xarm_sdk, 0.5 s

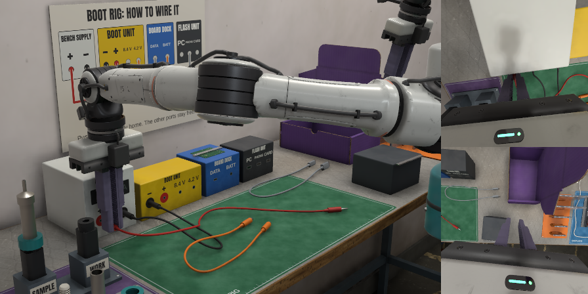R 425 -200 218, 25 0 -97, 0 -100 0, 23. L 506 533 43, 0 0 -100, 11 -99 0, 10. Base. Camera -362 991 485, 74 -61 -29, -64 -77 -1
right.set_servo_cartesian([425.4, -200.0, 218.3, -179.9, -14.2, 0.0])
right.set_gripper_position(150)
left.set_servo_cartesian([506.0, 533.2, 43.3, 179.8, 0.1, 6.2])
left.set_gripper_position(63)
base.move(0.0, 0.0, 0.0)

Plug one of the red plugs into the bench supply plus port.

right.set_servo_cartesian([425.4, -200.2, 218.4, -179.9, -14.2, 0.1])
left.set_servo_cartesian([531.4, 535.3, 43.7, 179.8, 0.0, 6.1])
left.set_gripper_position(3)
